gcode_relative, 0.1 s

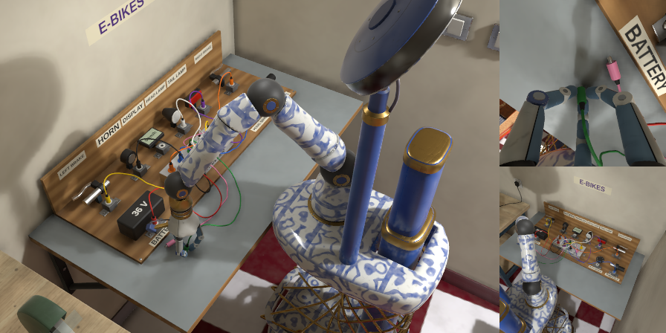R 357 356 24, -4 7 -100, 33 -94 -8, 14, tips 0 -18 146, 12 7 145, -11 7 145. Base. Camera -342 1078 1387, 38 -58 -72, -84 -54 -1

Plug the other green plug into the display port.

G91 G1 X0.0 Y0.0 Z0.0 A0.0 B0.0 C0.0 S17.3
